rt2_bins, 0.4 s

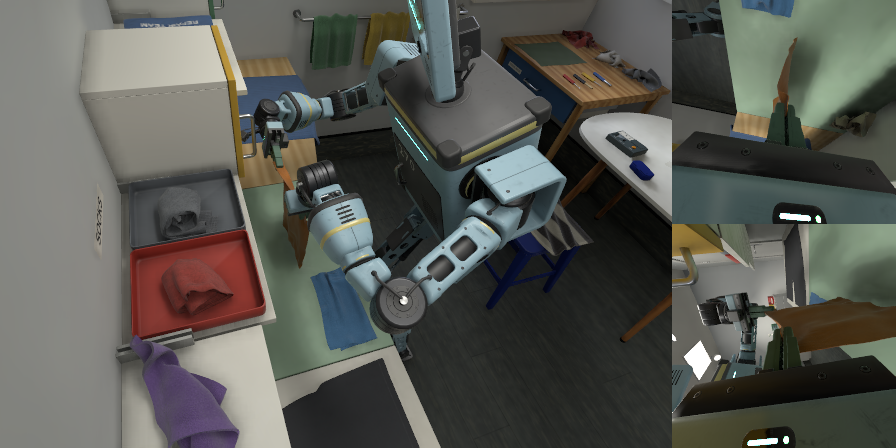R 429 -206 231, 7 98 -18, 12 -18 -98, 2. L 419 3 238, -1 -37 -93, 100 -1 -1, 2. Base. Camera 657 667 1012, -30 -59 -75, -93 35 10

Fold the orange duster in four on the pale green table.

0 117 127 122 127 130 128 255 118 128 124 128 131 130 247 128 128 128
